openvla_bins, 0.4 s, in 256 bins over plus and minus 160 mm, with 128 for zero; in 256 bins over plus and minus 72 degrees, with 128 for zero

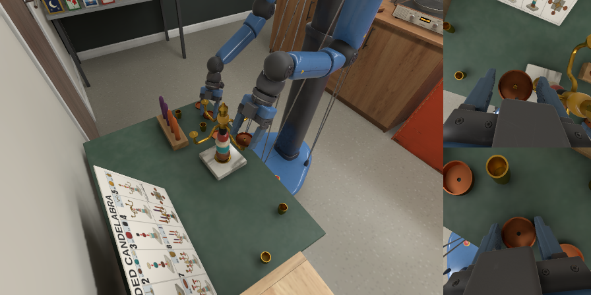R -63 -161 1119, -16 90 40, -94 -26 21, 55. L 66 -29 707, -36 80 48, -66 -58 48, 68. Base. Camera 1519, 0 -64 -77

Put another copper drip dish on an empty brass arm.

128 126 126 128 128 128 122 130 126 128 128 128 128 183 128 128 128
